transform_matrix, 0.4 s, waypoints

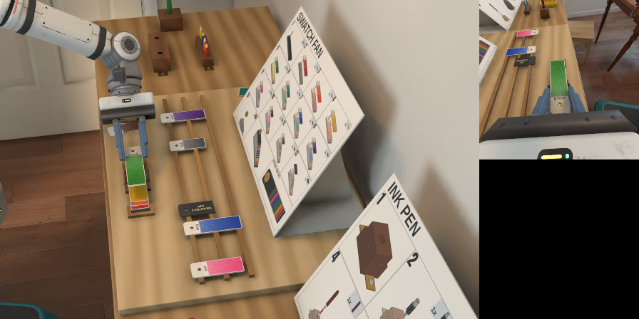R 538 40 71, 21 -73 -65, -96 -27 -1, 35. Camera 861 -1154 1003, -7 79 -61, 100 9 0
matrix: 0.165 -0.963 0.213 0.538 -0.629 -0.269 -0.729 0.040 0.759 -0.014 -0.650 0.071; gripper: 0.035

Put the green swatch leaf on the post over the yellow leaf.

matrix: 0.171 -0.963 0.209 0.538 -0.632 -0.269 -0.726 0.041 0.756 -0.008 -0.655 0.049; gripper: 0.025
